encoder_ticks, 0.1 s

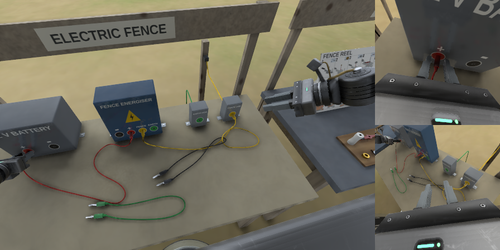R joints 26 94 -32 125 -30 15 -102, 458 -372 298, 51 64 -57, 79 -62 0, 30. L joints 55 65 -95 80 7 -14 -90, 637 537 58, 84 -1 -55, -1 -100 0, 30. Torso joints 840. Base. Camera 125 -19 681, 62 -16 -77, -25 -97 0
2344,3112,1682,3465,1707,2219,888,30,2669,2785,969,2956,2124,1884,1022,30,840,0,0,2048

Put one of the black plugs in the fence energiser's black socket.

2344,3112,1682,3465,1707,2219,888,30,2669,2787,969,2959,2124,1883,1022,30,840,0,0,2048
